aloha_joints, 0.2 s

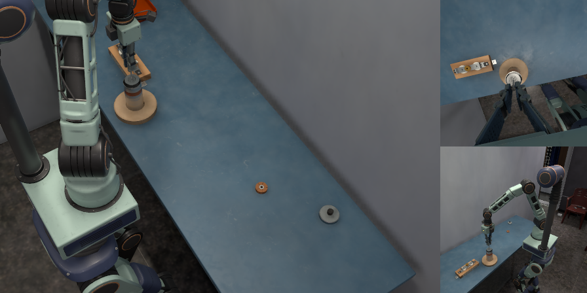R joints -57 23 -8 108 4 49 47, 320 351 217, 0 0 -100, 1 -100 0, 11. Torso joints 387. Base. Camera -155 -788 1492, 34 47 -82, 83 -56 3
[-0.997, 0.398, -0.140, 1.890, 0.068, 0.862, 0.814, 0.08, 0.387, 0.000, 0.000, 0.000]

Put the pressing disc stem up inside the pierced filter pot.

[-0.996, 0.403, -0.139, 1.893, 0.069, 0.854, 0.814, 0.05, 0.387, 0.000, 0.000, 0.000]
